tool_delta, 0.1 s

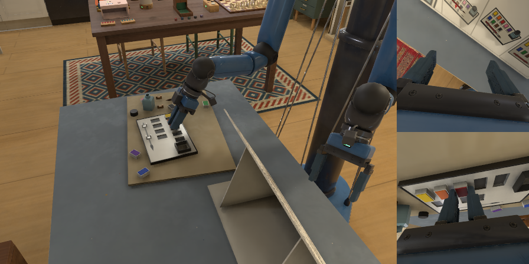R -96 647 879, -47 86 -16, 33 0 -94, 20. L 321 575 516, -30 87 -40, -67 11 74, 94. Base. Camera 1505, -1 62 79, 100 1 0

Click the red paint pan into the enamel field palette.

R509499514500501500480 L501501501500500500500 B500500500
